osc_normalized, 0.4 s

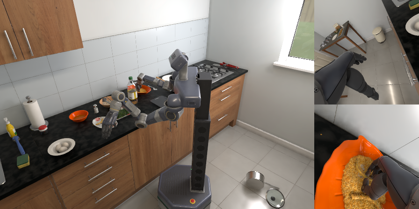R 535 -650 2, 0 0 -100, 53 -85 0, 0, tips 17 35 107, 19 57 108, 6 44 74, -10 40 66, -21 39 59. L 497 313 191, 2 -2 -100, -36 -93 1, 96, tips 15 12 123, 21 -106 124, 4 -106 125, -13 -107 122, -28 -104 102. Base. Camera 14 1318 982, 14 -86 -50, -99 -13 -4

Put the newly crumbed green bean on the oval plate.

[-0.006, -0.001, 0.024, 0.000, 0.000, 0.000, 1.00, 0.005, 0.015, -0.009, 0.004, -0.011, -0.009, 0.000, 0.000, -0.020, 0.000, 0.000, -0.020, 0.003, -0.005, -0.018, 0.000, 0.000, 0.000, 0.000, 0.000, 0.000, -1.00, 0.000, 0.000, 0.000, 0.000, 0.000, 0.000, 0.000, 0.000, 0.000, 0.000, 0.000, 0.000, 0.000, 0.000, 0.000, 0.000, 0.000, 0.000]
